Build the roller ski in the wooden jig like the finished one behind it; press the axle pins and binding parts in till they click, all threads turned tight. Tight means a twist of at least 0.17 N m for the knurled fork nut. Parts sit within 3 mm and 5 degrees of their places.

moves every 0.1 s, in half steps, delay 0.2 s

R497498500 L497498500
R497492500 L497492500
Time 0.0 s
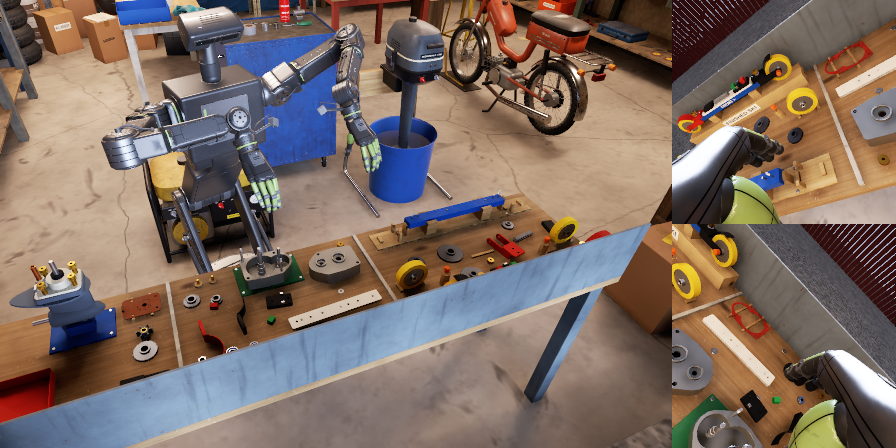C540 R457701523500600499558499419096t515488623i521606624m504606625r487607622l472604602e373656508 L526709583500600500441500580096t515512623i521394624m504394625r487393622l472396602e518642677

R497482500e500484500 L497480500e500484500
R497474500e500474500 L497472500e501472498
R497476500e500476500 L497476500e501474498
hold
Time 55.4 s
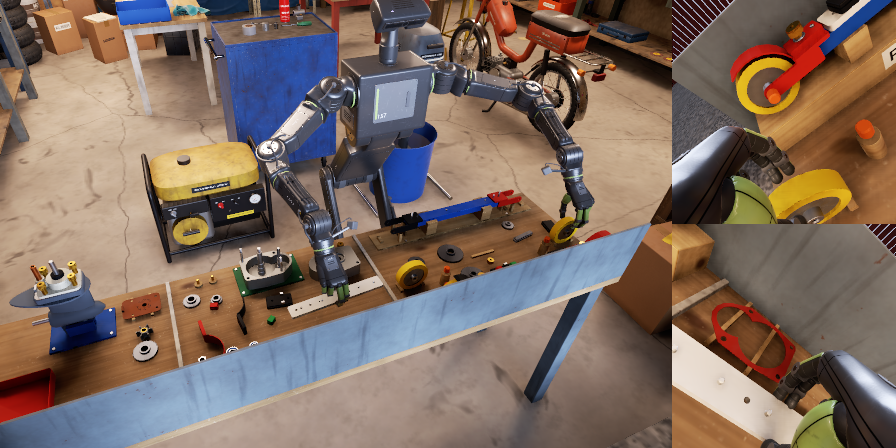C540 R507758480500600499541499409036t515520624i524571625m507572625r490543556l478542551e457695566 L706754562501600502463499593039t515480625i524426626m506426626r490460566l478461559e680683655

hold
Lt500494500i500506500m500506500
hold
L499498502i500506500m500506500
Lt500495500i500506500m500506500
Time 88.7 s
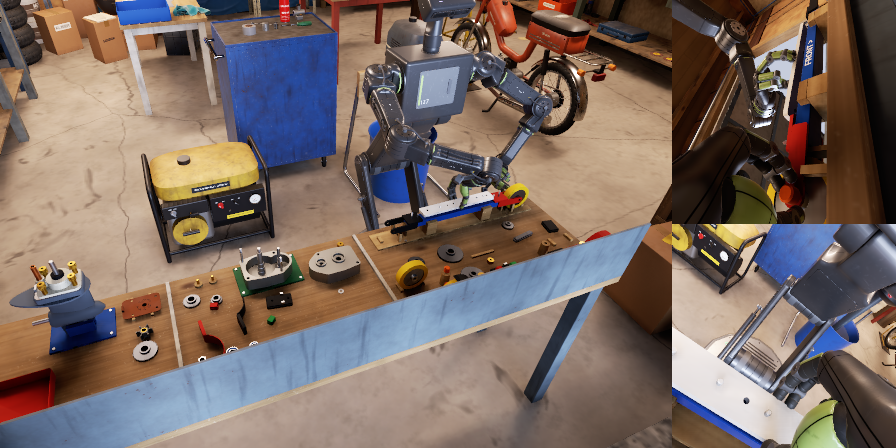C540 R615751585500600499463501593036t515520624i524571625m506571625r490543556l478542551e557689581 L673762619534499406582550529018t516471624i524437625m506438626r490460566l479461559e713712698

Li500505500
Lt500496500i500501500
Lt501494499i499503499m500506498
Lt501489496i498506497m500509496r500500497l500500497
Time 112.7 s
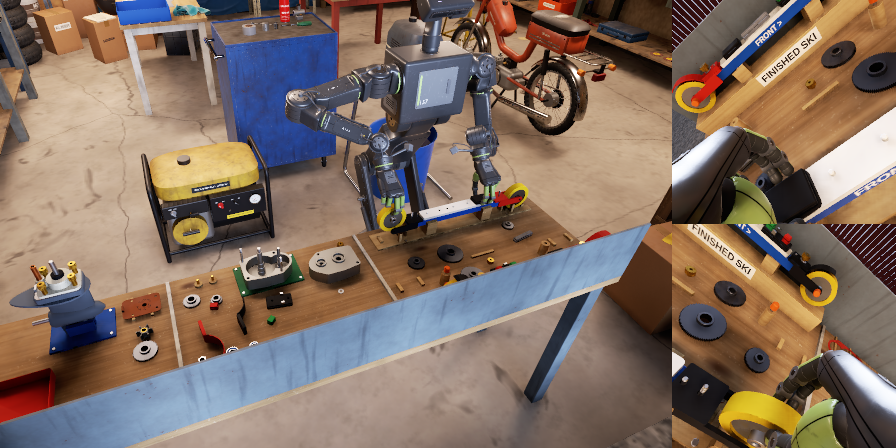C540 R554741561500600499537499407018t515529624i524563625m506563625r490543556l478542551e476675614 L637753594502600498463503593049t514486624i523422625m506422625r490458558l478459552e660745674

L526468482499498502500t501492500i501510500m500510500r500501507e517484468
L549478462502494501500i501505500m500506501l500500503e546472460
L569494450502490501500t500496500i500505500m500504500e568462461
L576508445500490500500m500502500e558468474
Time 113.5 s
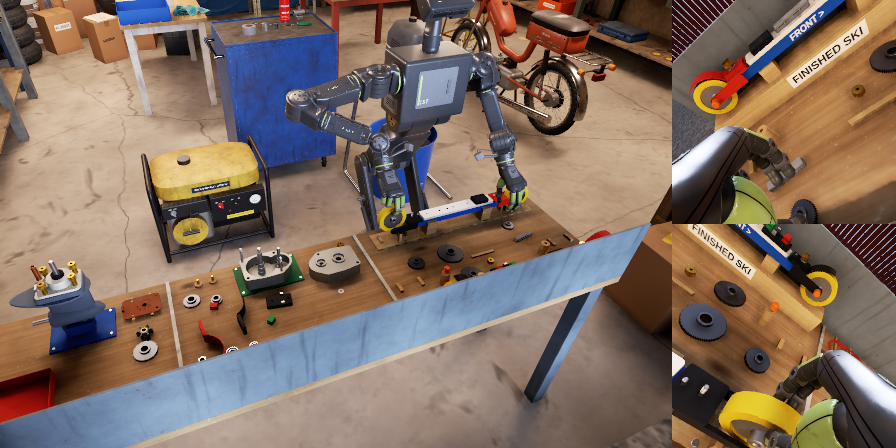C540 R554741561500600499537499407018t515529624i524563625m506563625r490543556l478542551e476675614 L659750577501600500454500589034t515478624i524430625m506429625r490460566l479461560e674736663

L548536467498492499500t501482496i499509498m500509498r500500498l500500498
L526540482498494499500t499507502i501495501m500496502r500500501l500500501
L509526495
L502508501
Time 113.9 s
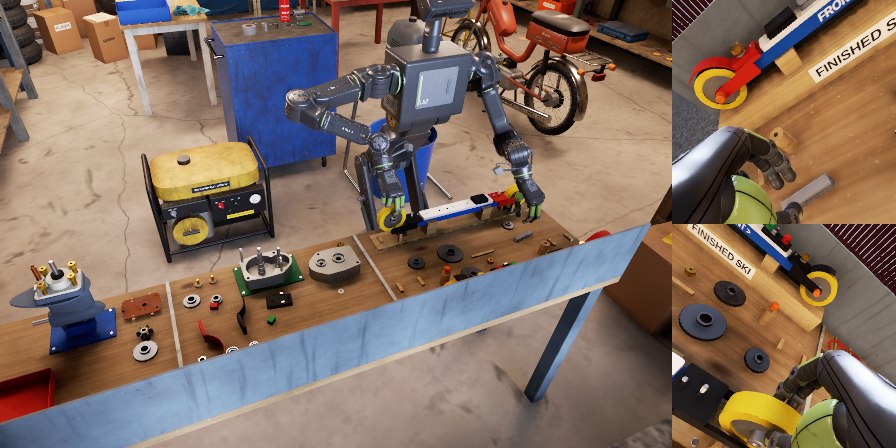C540 R554741561500600499537499407018t515529624i524563625m506563625r490543556l478542551e476675614 L670758569501600501449500586014t516465622i523436624m506436624r490460565l479461558e675734661

hold
hold
hold
R503500500
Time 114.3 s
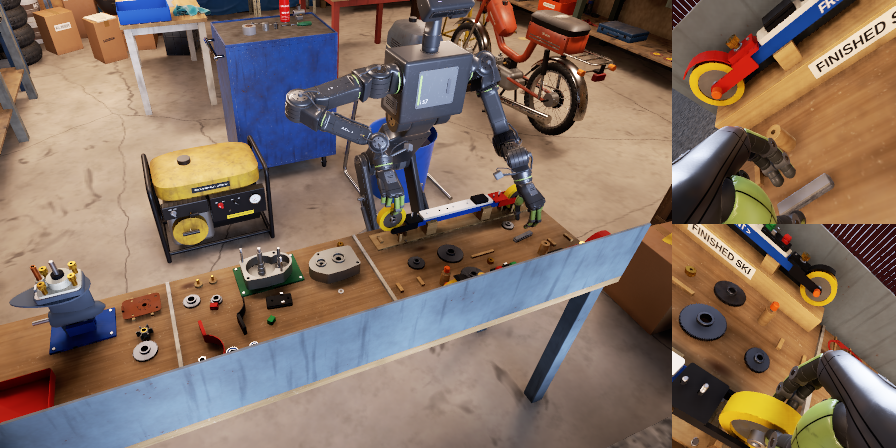C540 R554741561500600499537499407018t515529624i524563625m506563625r490543556l478542551e476675614 L670759569501600500449501586032t515476624i524430625m506430626r490460566l478461560e675735661

R505502496
R504504498
R502506501
R500508503
R502508504
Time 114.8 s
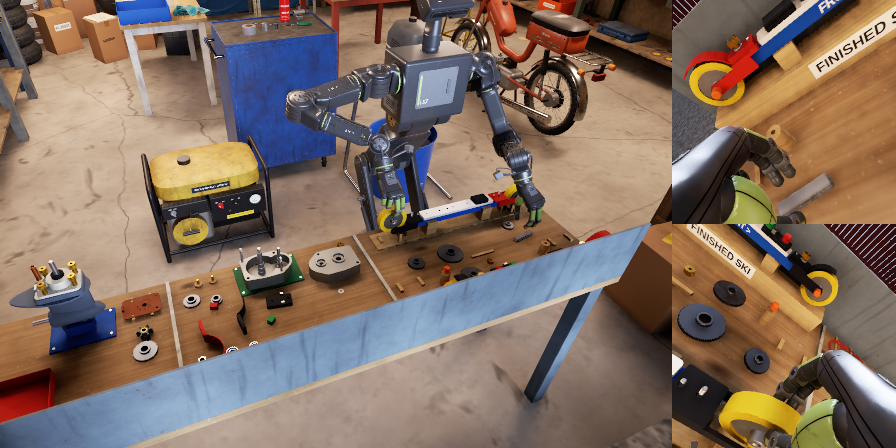C540 R554742560500600499537499407018t515529624i524563625m506563625r490543556l478542551e477675613 L670759568501600500449501586032t515476624i524430625m506430626r490460566l478461560e675735661

R502508504
R500508503
R500506503
R502506501
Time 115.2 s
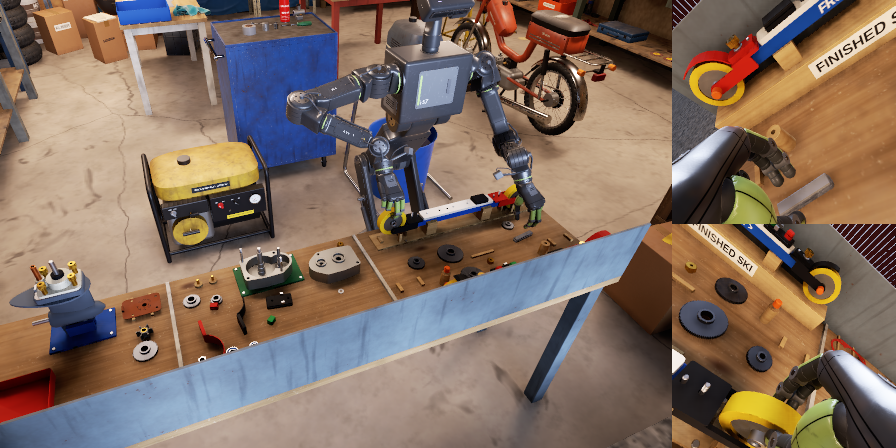C540 R555745561500600499537499407018t515529624i524563625m506563625r490543556l478542551e477676612 L670759569501600500449501586032t515476624i524430625m506430626r490460566l478461560e675735661

R502508501
R500508503
R500506503t501521493m500489495
R500506503
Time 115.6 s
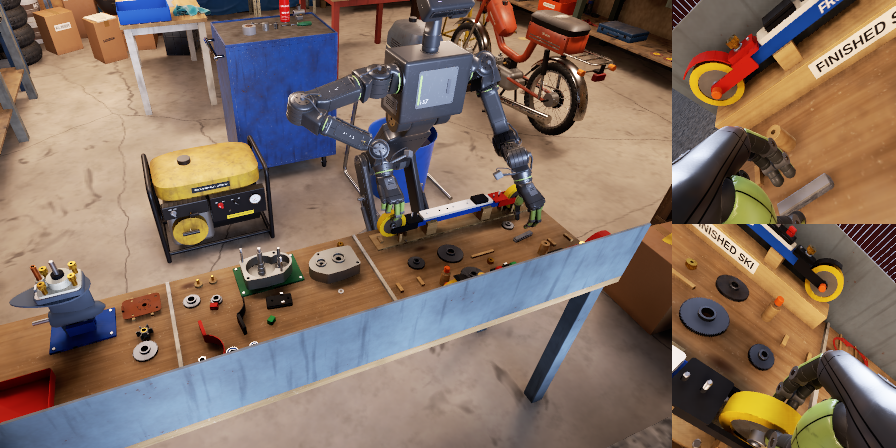C540 R554747560500600499537499407018t515529624i524563625m506563625r490543556l478542551e477677612 L670759569501600500449501586032t515476624i524430625m506430626r490460566l478461560e675735661

R502506504
R502506504
R502508501
R502508501
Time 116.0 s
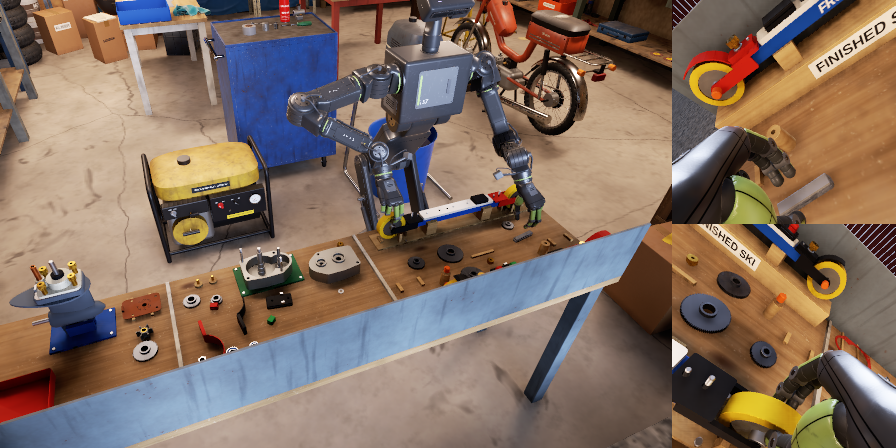C540 R554749561500600499537499407018t515529624i524563625m506563625r490543556l478542551e478677611 L670759569501600500449501586032t515476624i524430625m506430626r490460566l478461560e675735661

R500506503
R500506503
hold
R500496503
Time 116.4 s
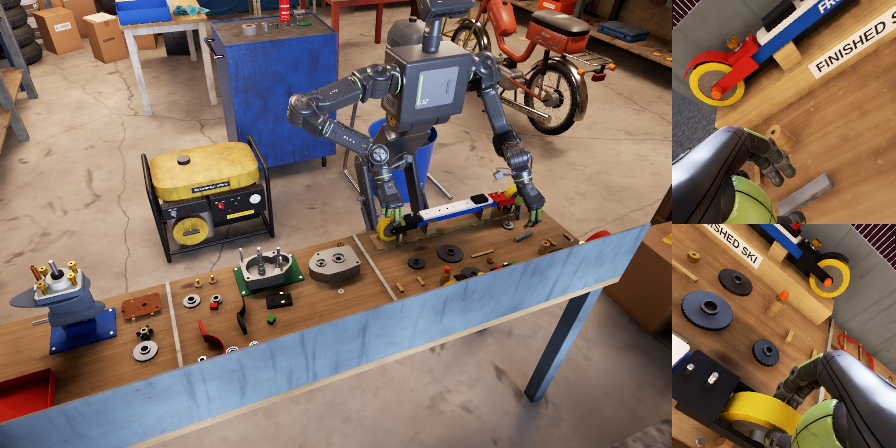C540 R555751560501600499537499407018t515529624i524563625m506563625r490543556l478542551e478678611 L670759569501600500449501586032t515476624i524430625m506430626r490460566l478461560e675735661

hold
hold
hold
hold
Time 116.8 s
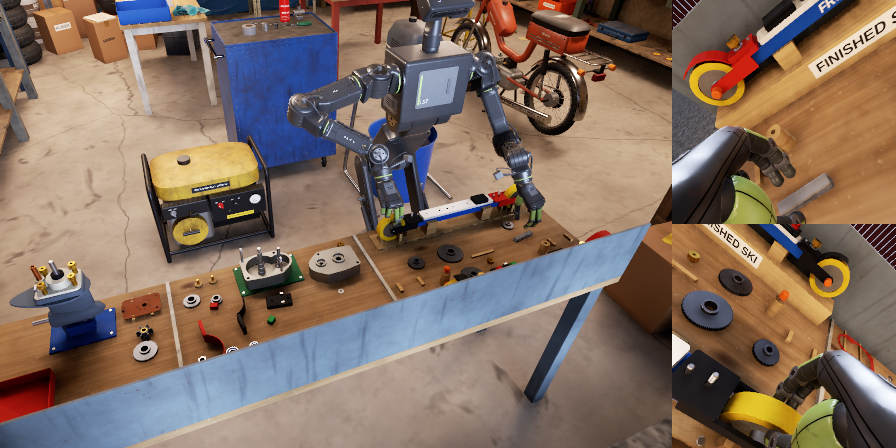C540 R555751560500600499537499407018t515529624i524563625m506563625r490543556l478542551e478678611 L670759568501600500449501586032t515476624i524430625m506430626r490460566l478461560e675735661

hold
R500498503t501515496i499493498m500492497
Rt500504499i500498499m500498499
Rt500499500i500501500m500501500
Rt500497500i500503500m500503500
Rt500495500i500505500m500506500
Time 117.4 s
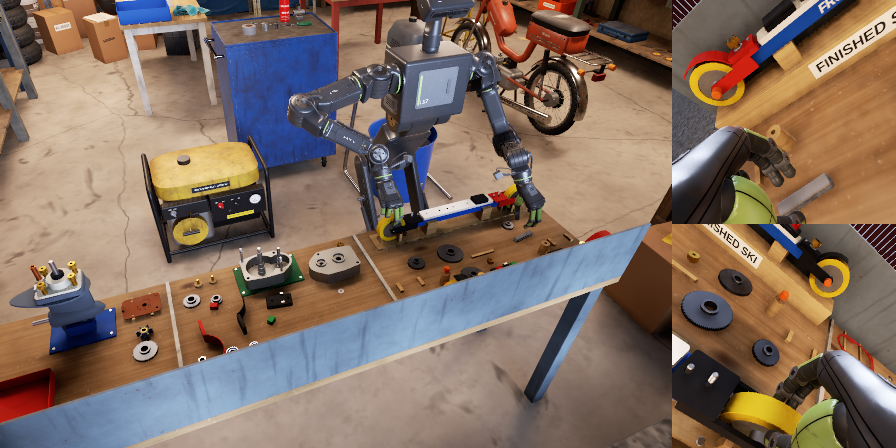C540 R555751560500600499537499407020t515528624i524563625m507564625r490543556l478542551e478678611 L670759569501600500449501586032t515476624i524430625m506430626r490460566l478461560e675735661

Rt500494500i500508500m500508500r500499502l500499501
Rt500496500i500506500m500506500r500498506l501498505
Ri500503500m500502500r500498505l500498504
Rl501498506
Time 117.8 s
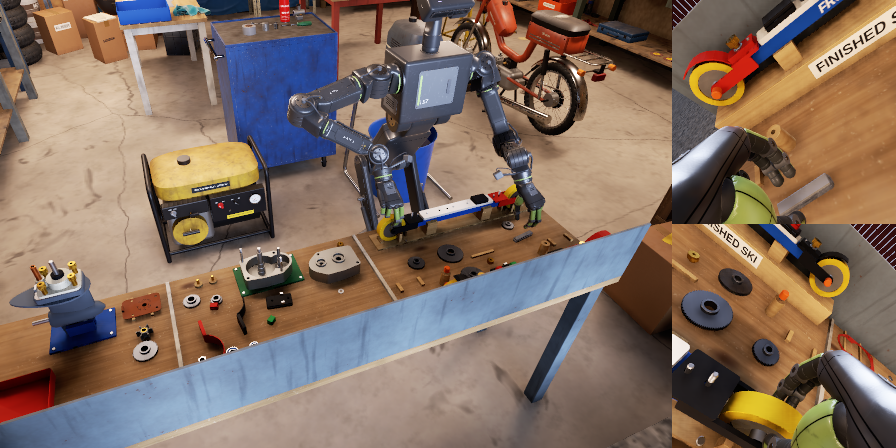C540 R554751560500600499537499407032t515523624i524570625m506570625r490542557l478541551e478678611 L670759569501600500449501586032t515476624i524430625m506430626r490460566l478461560e675735661

Rr500498503
R502492501r500498503l501500504
R503474500r500499503l500500502
R508460493t501501500r500501503l500500502
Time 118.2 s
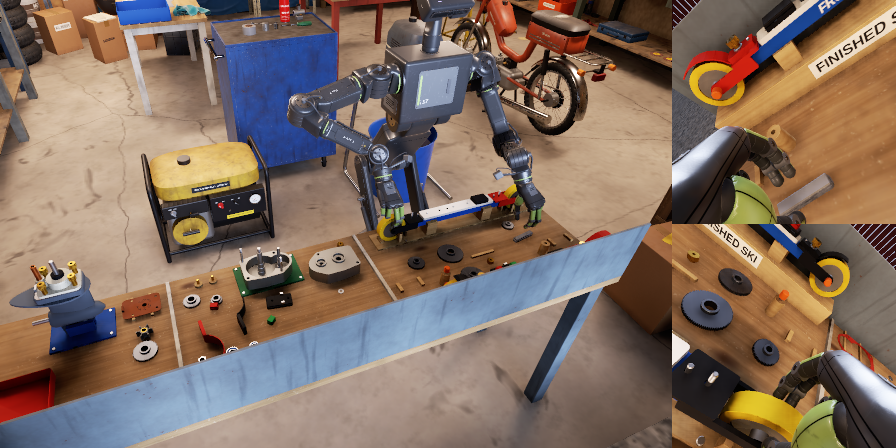C540 R554751561500600499537499407034t515522624i524571625m506571625r490540562l479539557e478678611 L670759569501600500449501586032t515476624i524430625m506430626r490460566l478461560e675735661

R528458471t501507499i499497500m500497499r500501501l501500500
R549464447t500501500i499500500m500499500r500501502l500500501
R563472428t501507499i500497500m500496499r500501499l500500499
R569482420t500498500i501501500m500501500r500500501l500500501
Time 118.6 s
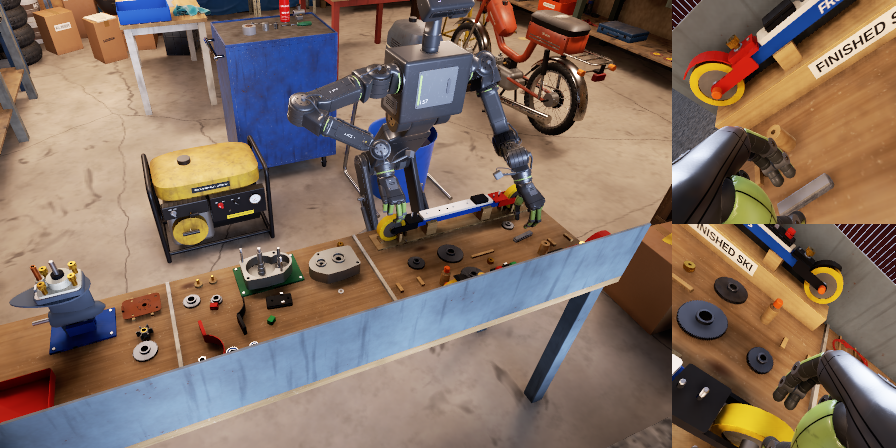C540 R558744556501600499537499407030t515525624i523570625m506570625r490540565l479539559e482677606 L670759569501600500449501586032t515476624i524430625m506430626r490460566l478461560e675735661

R571486418e578504431
R571486418498502499500m500502501e582500437
R569486420t500498501e584502444
R569488420e586504450
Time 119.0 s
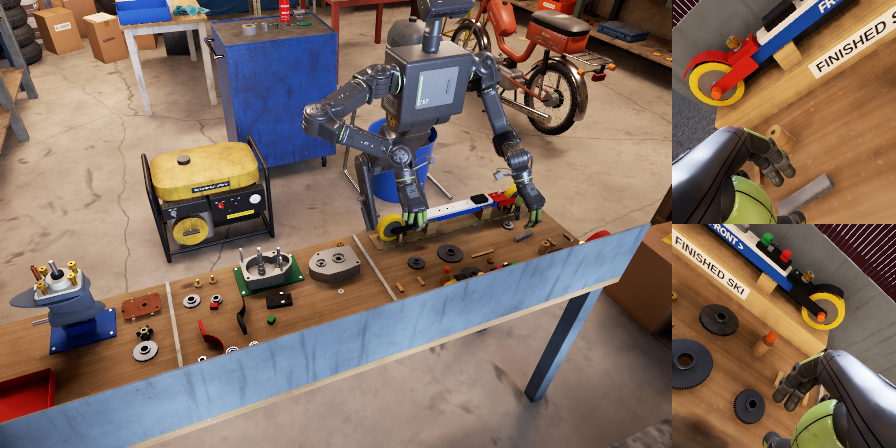C540 R573741538500600500536500407030t515525624i524570625m506570625r491540566l479539560e498678592 L670759568501600500449501586032t515476624i524430625m506430626r490460566l478461560e675735661

R569492420l500500499e590506456
R565500426497502500500e588506464
R545518449e567516479
R526530472e543522490
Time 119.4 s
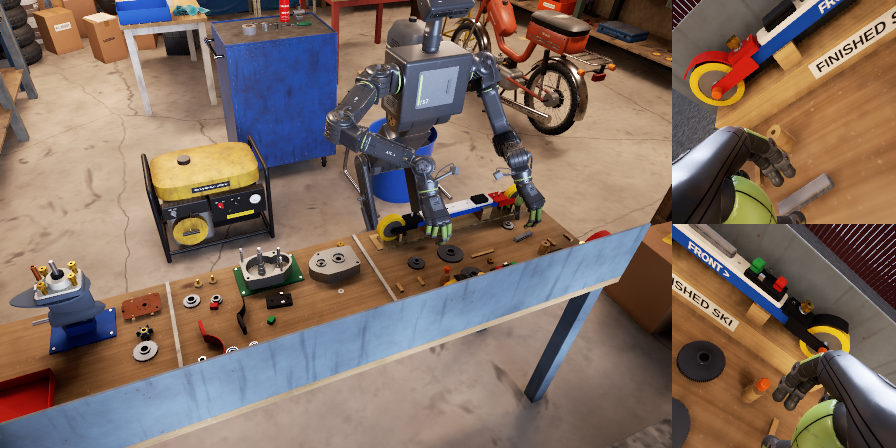C540 R588739520501600500536500407032t515523625i524571625m507570626r491540566l479539560e516679582 L670759569501600500449501586032t515476624i524430625m506430626r490460566l478461560e675735661

R507524490e521514496
hold
hold
hold
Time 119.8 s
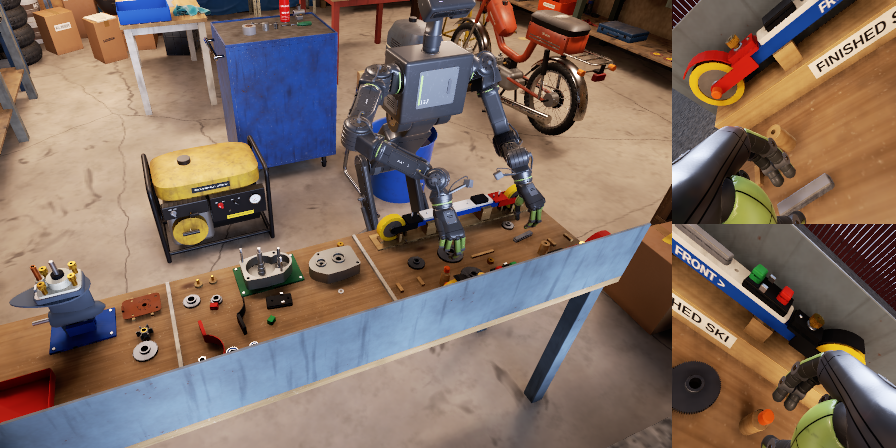C540 R593744514500600499535499406032t515523625i524571625m506570626r491540566l479539559e522681581 L670759569501600500449501586032t515476624i524430625m506430626r490460566l478461560e675735661

hold
L503500500
L509516495
L516534489
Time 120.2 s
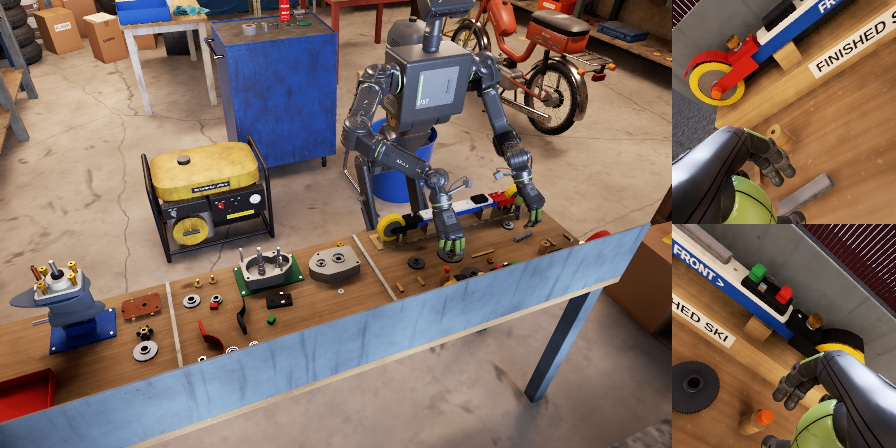C540 R593744514500600499535499406032t515523625i524571625m506570626r491540566l479539559e522682581 L670759568501600500449501586032t515476624i524430625m506430626r490460566l478461560e675735661

L517546491
L513548493
L508540496
L503528500
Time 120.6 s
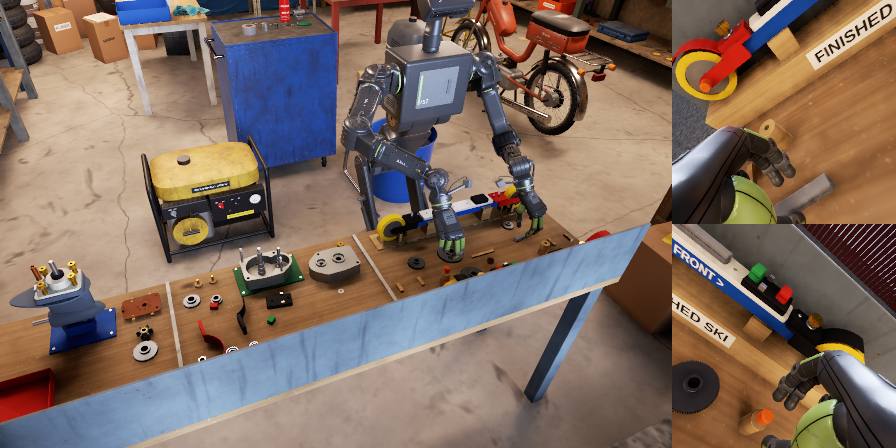C540 R593744514500600499535499406032t515523625i524571625m506570626r491540566l479539559e522682581 L673768566501600500449500586032t515476624i524430625m506430626r490460566l478461560e675735662

L500512503
hold
L500498503
Lt500494500i500504500m500506500
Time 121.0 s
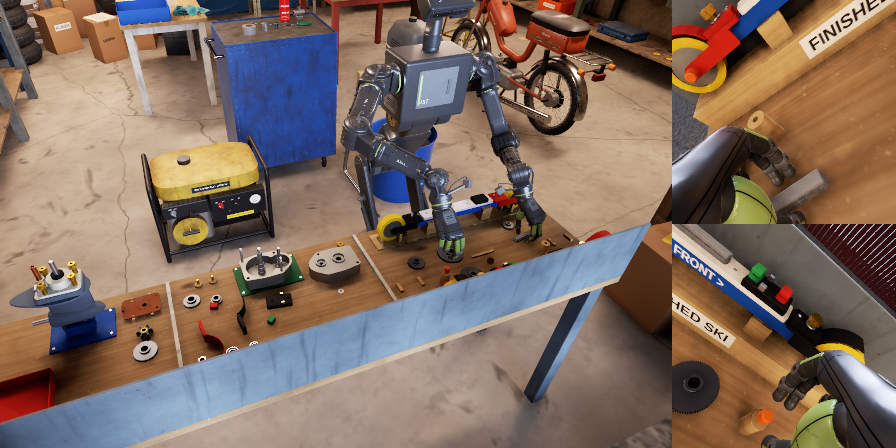C540 R593744514501600499535499406032t515523625i524571625m506570626r491540566l479539559e522682581 L674772566501600500449501586032t515476624i524430625m506430626r490460566l478461560e674736662

hold
Lt500494500i500504500
Lt500495500i500504500m500506499
Lt500496500i500504500m500506500
Lt500496500i500504500
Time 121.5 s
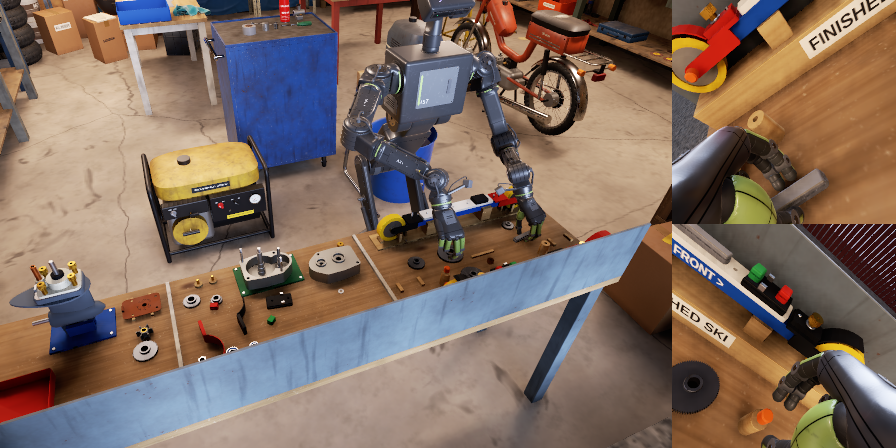C540 R593744514500600499535499406032t515523625i524571625m506570626r491540566l479539559e522682581 L674772566501600500449501586021t515471624i524434625m506435626r490460566l478461560e674736663

Lt501500500i500504500m500500499
Li500504500m500499499
Li500504500
Lt500494499i499501500m500502500
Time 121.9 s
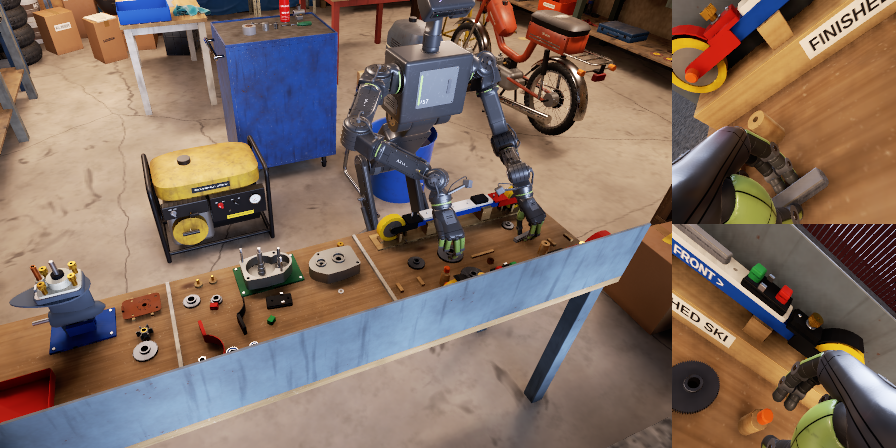C540 R593744514501600499535499406032t515523625i524571625m506570626r491540566l479539559e522682581 L674772566501600500449501586015t515469625i524438625m506439625r490460566l478461560e674736663

Lt501486496i499503498m500506498r500499498l501500498
Lt502479493i498506497m499509497r500500497
Lt502480493i498509497m499510496l501500497
Lr500500497l501500497
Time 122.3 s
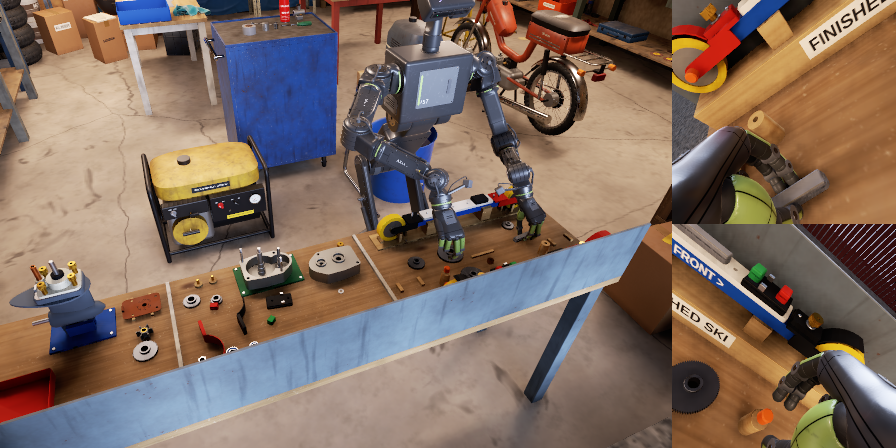C540 R593744514501600499535499406032t515523625i524571625m506570626r491540566l479539559e522682581 L674772566501600500449501586013t515467624i524439625m506439625r490460565l479461559e674736663

Lr500500497
Li499509497r500500497l500500498
Lr500500497l500500498
hold
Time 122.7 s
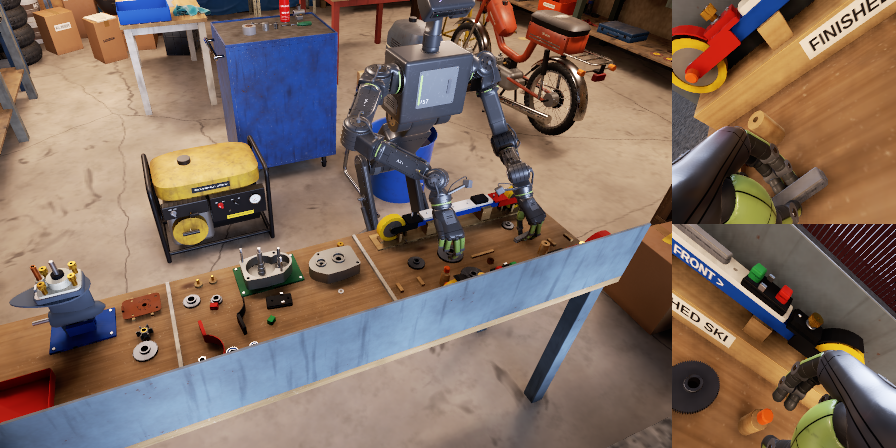C540 R593744514501600499535499406032t515523625i524571625m506570626r491540566l479539559e522682581 L674772566501600500449501586011t515466624i523439625m506440625r491460561l479461555e674736662

Lr500499497l500499498
hold
hold
L500500503t501482493r499499498l500499499
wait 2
L498484503t501482494r500498499l500499499
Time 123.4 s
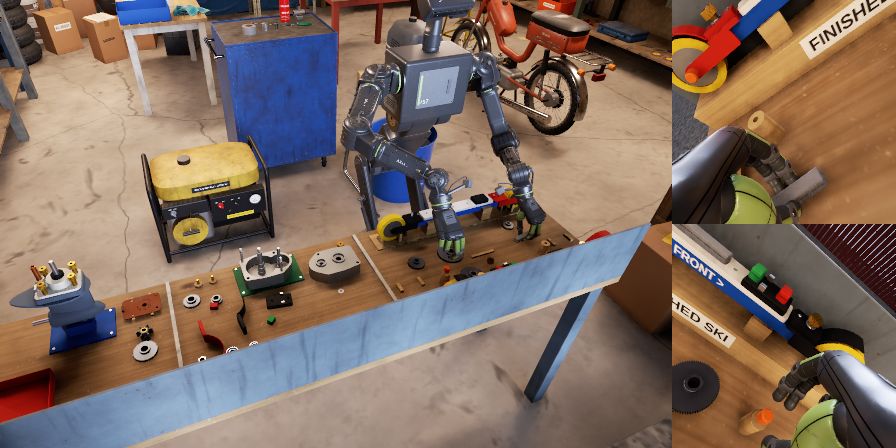C540 R593744514501600499535499406032t515523625i524571625m506570626r491540566l479539559e522682581 L674772566501600500449501586011t515466624i524440625m506440625r490459557l479459552e674736663

L496464505502502501500
L487444507500506500500
L473434515500510500500
L460430522499514502500
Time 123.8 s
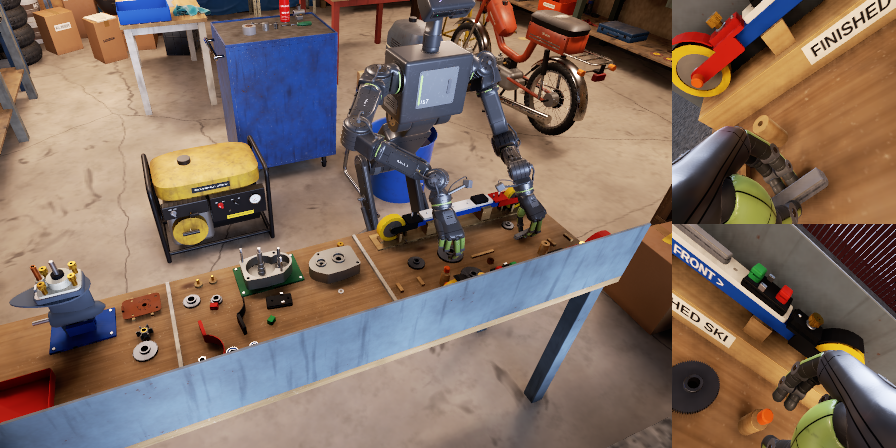C540 R593744514500600499535499406032t515523625i524571625m506570626r491540566l479539559e522682581 L672766566501600500451500587011t515466624i524440625m506440625r490457556l478458551e675735662

L458430525499514502500
L462442523500514500500
L469454517500514500500
L483474509
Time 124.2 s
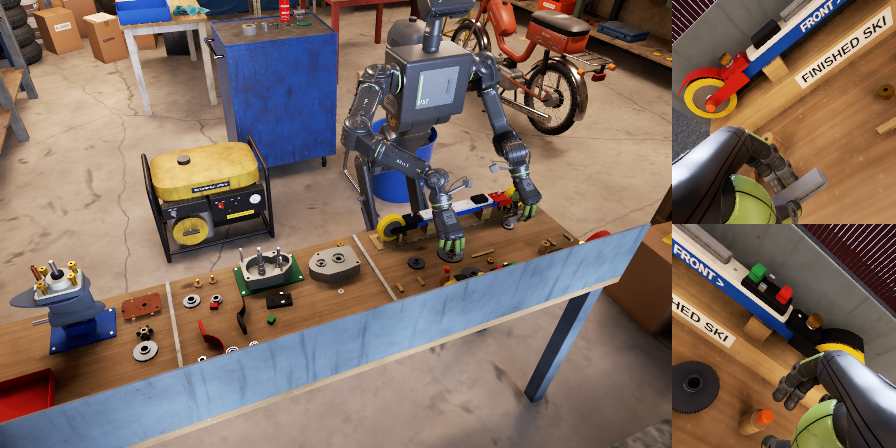C540 R593744514501600499535499406032t515523625i524571625m506570626r491540566l479539559e522682581 L664752571501600500460501591011t515466624i524440625m506440625r490457556l478458551e675734661

hold
hold
hold
R502516491
R502534481
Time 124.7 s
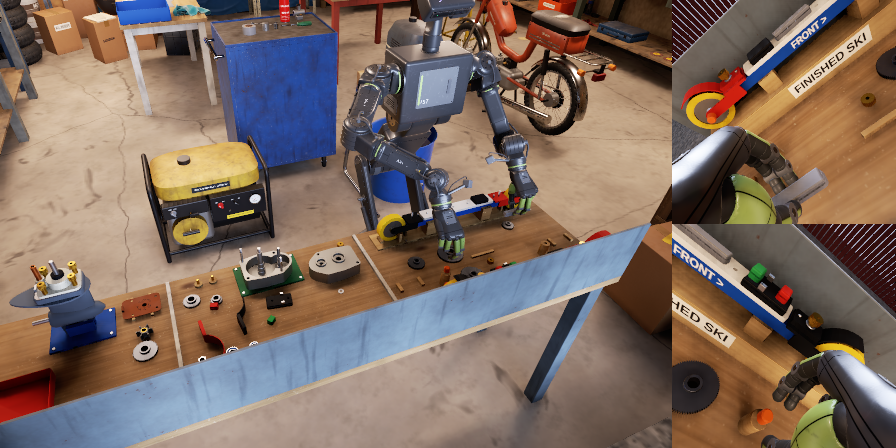C540 R593744514500600499535499406032t515523625i524571625m506570626r491540566l479539559e522682581 L661749572500600500463500593011t515466624i524440625m506440625r490457556l478458551e675734661

R500546480
R499548484
R499540492
R500528497
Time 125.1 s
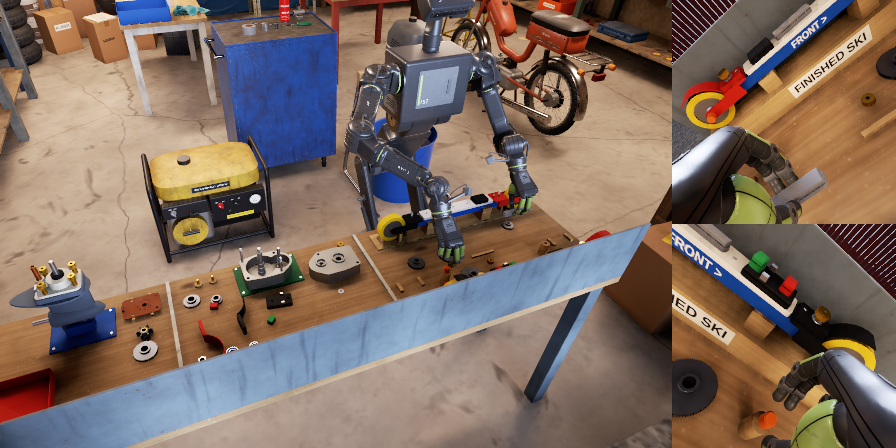C540 R593752510500600500535499406032t515523625i524571625m506570626r491540566l479539559e526687581 L661749572500600500463500593011t515466624i524440625m506440625r490457556l478458551e675734660

R500512503
R502502504
hold
Rt500506500i500496501m500494500
